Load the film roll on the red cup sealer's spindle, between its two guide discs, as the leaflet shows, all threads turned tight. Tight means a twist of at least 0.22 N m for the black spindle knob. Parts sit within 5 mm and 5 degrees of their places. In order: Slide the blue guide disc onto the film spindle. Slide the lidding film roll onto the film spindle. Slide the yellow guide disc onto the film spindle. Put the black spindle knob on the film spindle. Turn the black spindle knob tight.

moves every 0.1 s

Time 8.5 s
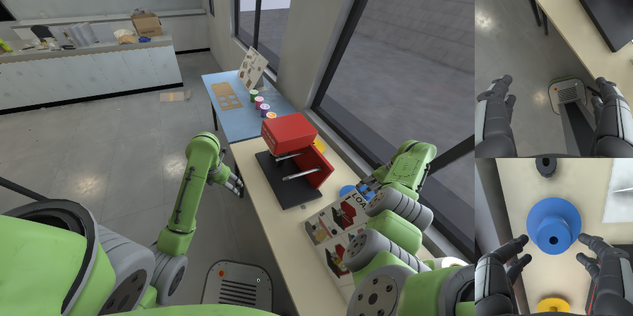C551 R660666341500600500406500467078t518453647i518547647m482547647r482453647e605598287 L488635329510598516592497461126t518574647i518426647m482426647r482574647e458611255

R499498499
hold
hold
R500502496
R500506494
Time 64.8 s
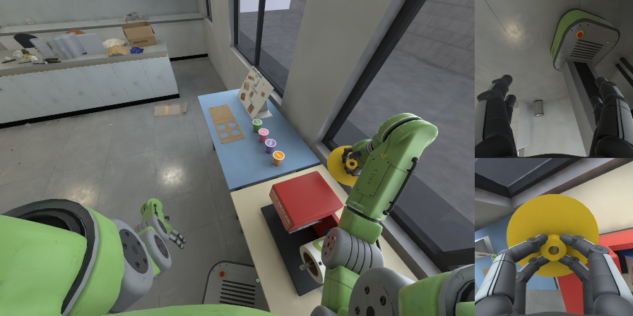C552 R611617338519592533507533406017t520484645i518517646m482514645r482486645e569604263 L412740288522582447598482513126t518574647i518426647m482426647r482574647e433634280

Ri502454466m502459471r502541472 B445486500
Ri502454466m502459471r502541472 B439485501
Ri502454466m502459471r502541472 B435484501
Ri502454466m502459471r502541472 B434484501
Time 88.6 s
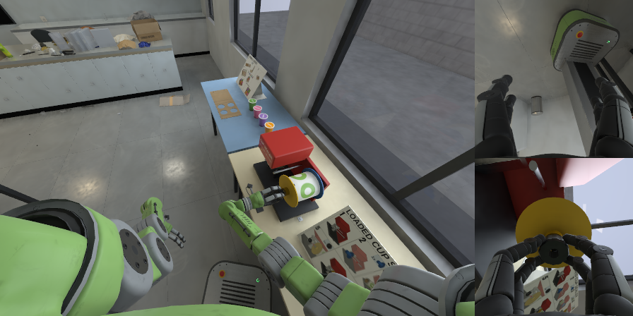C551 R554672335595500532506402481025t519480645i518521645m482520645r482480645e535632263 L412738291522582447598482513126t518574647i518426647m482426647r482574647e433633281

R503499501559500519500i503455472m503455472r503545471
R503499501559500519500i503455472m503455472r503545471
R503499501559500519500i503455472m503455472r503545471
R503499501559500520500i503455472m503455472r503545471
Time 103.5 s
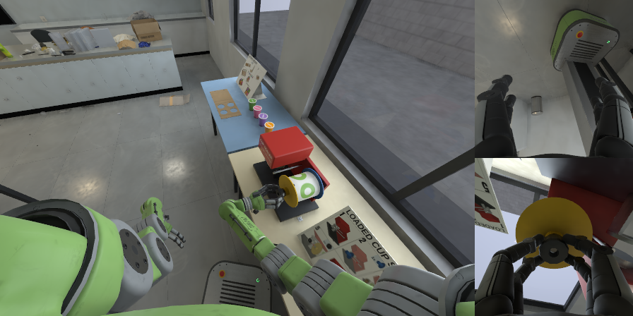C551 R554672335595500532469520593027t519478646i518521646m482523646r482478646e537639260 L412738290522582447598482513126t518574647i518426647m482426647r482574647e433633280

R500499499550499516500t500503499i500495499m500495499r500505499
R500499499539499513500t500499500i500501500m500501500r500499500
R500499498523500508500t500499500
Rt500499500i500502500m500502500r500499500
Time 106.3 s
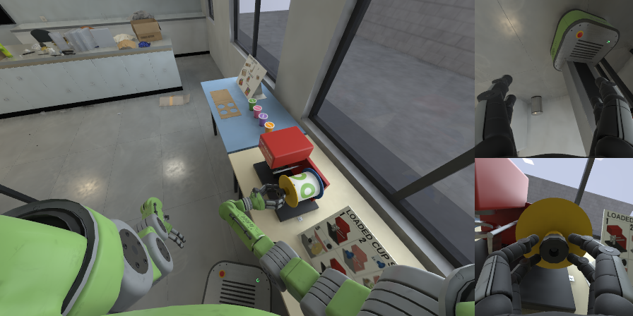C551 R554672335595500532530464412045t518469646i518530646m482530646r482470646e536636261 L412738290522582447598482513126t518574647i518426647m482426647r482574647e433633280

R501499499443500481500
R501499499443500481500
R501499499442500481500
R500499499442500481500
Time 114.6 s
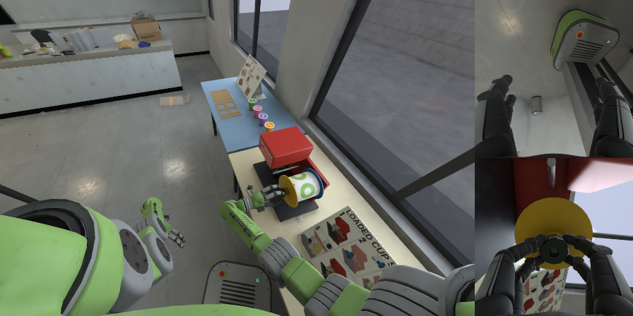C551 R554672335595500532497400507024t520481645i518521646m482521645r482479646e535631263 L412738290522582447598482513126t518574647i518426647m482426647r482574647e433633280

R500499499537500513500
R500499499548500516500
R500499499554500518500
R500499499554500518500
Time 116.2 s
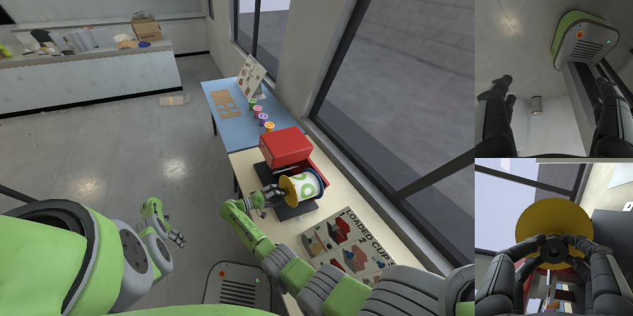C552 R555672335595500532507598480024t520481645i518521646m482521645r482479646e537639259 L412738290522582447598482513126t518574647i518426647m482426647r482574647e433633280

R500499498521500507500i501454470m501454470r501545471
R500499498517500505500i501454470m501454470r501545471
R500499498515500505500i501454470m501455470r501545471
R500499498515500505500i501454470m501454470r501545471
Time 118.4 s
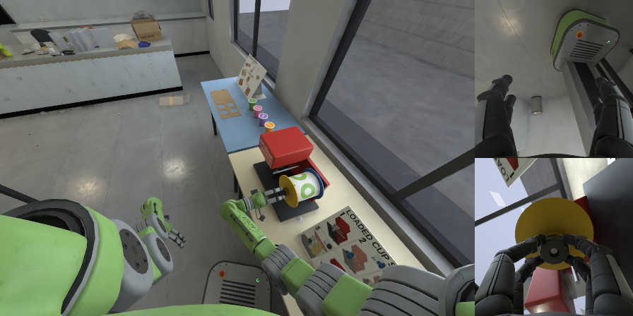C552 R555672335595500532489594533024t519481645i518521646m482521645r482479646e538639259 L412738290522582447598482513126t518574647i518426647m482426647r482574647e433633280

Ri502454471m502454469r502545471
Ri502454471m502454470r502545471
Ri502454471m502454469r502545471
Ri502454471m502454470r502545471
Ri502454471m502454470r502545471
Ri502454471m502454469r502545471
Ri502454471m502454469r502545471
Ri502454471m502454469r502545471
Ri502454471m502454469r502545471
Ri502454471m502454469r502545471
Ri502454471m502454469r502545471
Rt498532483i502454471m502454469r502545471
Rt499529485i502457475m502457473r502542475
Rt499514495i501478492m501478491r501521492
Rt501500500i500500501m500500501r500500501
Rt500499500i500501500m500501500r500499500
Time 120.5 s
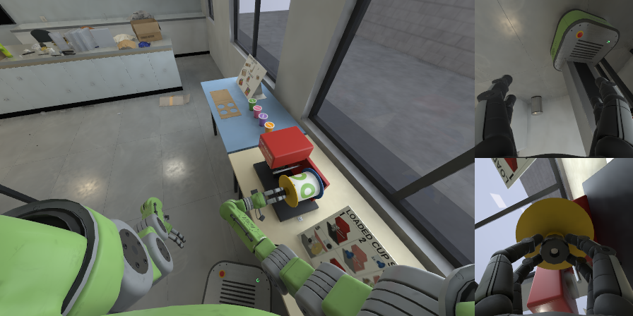C551 R555672335595500532488593535036t519475646i518526646m482527646r482474646e538639259 L412738290522582447598482513126t518574647i518426647m482426647r482574647e433633280

R501500499r500496500
Rt500497500i500502500m500502500
R496500497t500493501i500506501m500505501r500494501
R490499495t500488501i500511501m500510501r500489501
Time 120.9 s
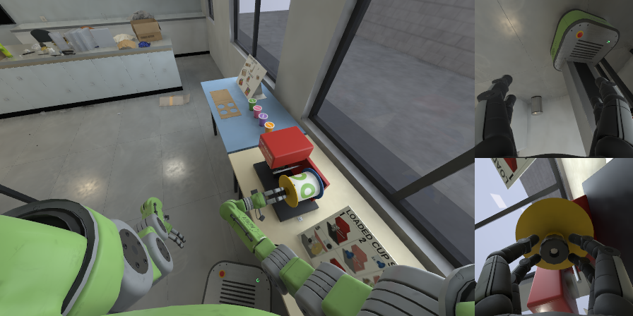C551 R554672335595500532488593535048t518468646i518532647m482533646r482468646e537639259 L412738290522582447598482513126t518574647i518426647m482426647r482574647e433633280

R480499492t500484500i500515500m500515500r500484500
R469499489t500483500i500517500m500517500r500482500
R465500487t500483500i500518500m500518500r500482500
R467500488t500483500i500518500m500518500r500482500
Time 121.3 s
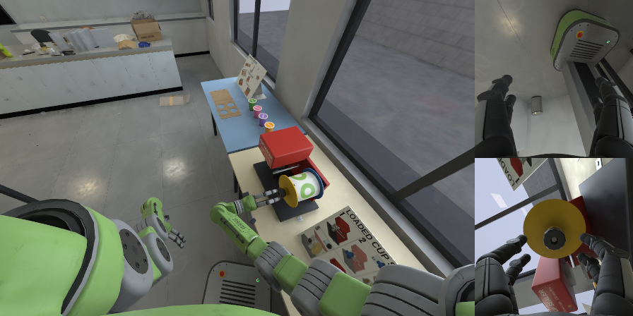C551 R543672331595500532488593535088t518447647i518552647m482552647r482448647e531637261 L412738290522582447598482513126t518574647i518426647m482426647r482574647e433633280

R475500490t500483500i500518499m500518499r500482499
R484499493t500484500i500516499m500516499r500484499
R494499496t500491500
Rt500496500m500505500r500495500
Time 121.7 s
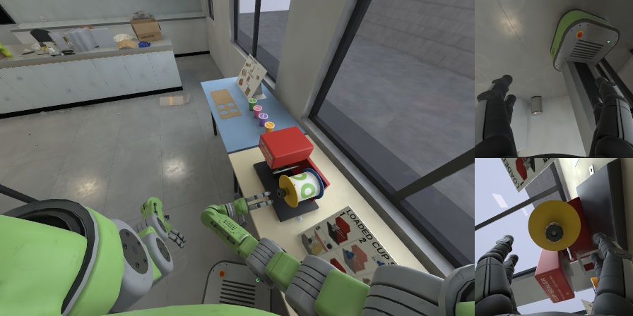C551 R535672329595500532488593535126t518427647i518573646m482573646r482427646e526634263 L412738290522582447598482513126t518574647i518426647m482426647r482574647e433633280

R501500499
hold
hold
hold
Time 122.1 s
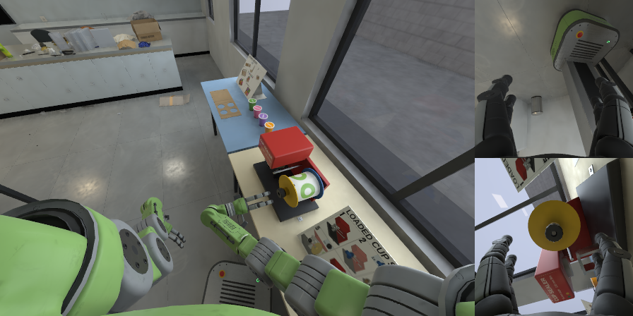C551 R535672329595500532488593535126t518426647i518574646m482574647r482426647e525634263 L412738290522582447598482513126t518574647i518426647m482426647r482574647e433633280

hold
hold
hold
hold
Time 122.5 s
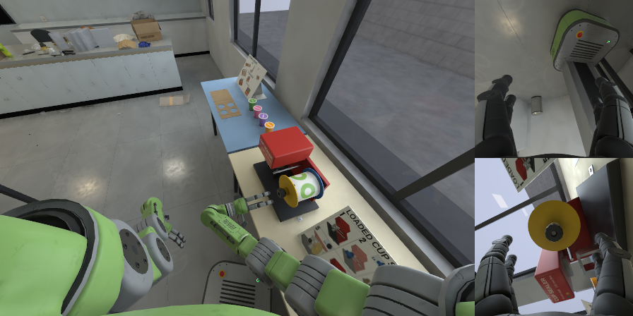C551 R535672329595500532488593535126t518426647i518574646m482574647r482426647e526634263 L412738290522582447598482513126t518574647i518426647m482426647r482574647e433633280

hold
hold
hold
hold
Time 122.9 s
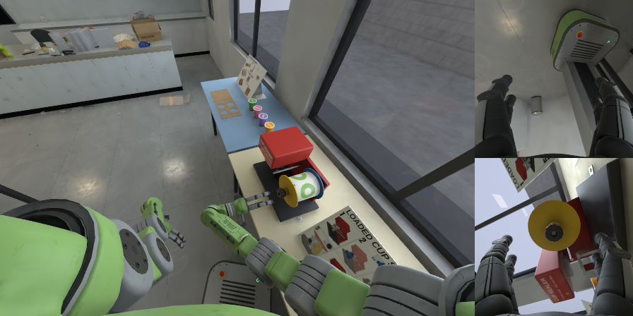C551 R535672329595500532488593535126t518426647i518574646m482574647r482426647e526634263 L412738290522582447598482513126t518574647i518426647m482426647r482574647e433633280

done
